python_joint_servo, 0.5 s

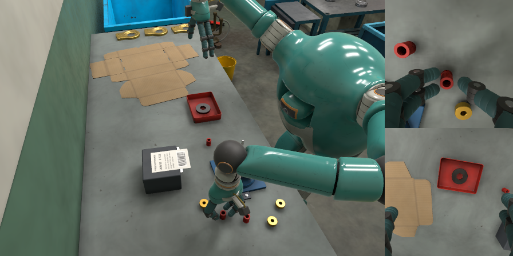R joints 150 87 -85 108 126 -109 -33, 400 -258 272, 0 0 -100, 0 100 0, 126, tips 0 -75 146, 12 74 147, -12 74 147. L joints 121 69 -92 93 -77 81 52, 557 223 30, 1 1 -100, 100 5 1, 22, tips 0 20 146, 12 -19 146, -12 -19 147. Torso joints 386. Base. Camera 778 530 715, -29 -66 -70, -91 42 -1
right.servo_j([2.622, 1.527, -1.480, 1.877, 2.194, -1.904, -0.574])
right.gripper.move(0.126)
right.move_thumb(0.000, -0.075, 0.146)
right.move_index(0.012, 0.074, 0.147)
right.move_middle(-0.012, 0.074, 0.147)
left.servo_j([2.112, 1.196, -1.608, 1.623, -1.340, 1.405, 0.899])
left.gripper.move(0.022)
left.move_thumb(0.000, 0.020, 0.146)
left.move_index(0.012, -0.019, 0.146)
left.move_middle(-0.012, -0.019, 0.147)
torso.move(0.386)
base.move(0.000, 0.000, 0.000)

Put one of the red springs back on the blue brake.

left.servo_j([2.102, 1.194, -1.610, 1.623, -1.345, 1.397, 0.902])
left.gripper.move(0.010)
left.move_thumb(0.000, 0.014, 0.146)
left.move_index(0.012, -0.013, 0.146)
left.move_middle(-0.012, -0.011, 0.146)
